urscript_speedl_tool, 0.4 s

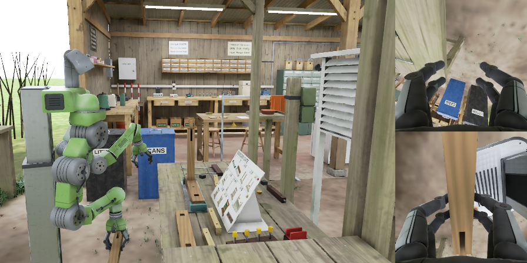R -379 817 1390, 0 100 -4, -99 0 -14, 32, tips 19 -24 145, 18 25 146, -18 25 146, -18 -24 145. L -342 556 1953, 13 91 41, -94 24 -25, 66, tips 19 43 146, 18 -39 148, -18 -40 147, -18 40 147. Base. Camera 1364, 0 18 98, 100 -1 0

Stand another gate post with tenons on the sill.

speedl(in_tool([0.001, 0.000, 0.000, 0.00, 0.00, 0.00]), a=5) # right
rq_move(220) # right
set_thumb([0.000, 0.000, 0.000]) # right
set_index([0.000, 0.000, 0.000]) # right
set_middle([0.000, 0.000, 0.000]) # right
set_ring([0.000, 0.000, 0.000]) # right
speedl(in_tool([0.192, -0.106, -0.100, 0.04, -0.02, 0.19]), a=5) # left
rq_move(115) # left
set_thumb([0.000, -0.007, 0.001]) # left
set_index([0.000, 0.012, -0.004]) # left
set_middle([0.000, 0.008, 0.001]) # left
set_ring([0.000, -0.011, -0.001]) # left
set_base([0.000, 0.000, 0.000])
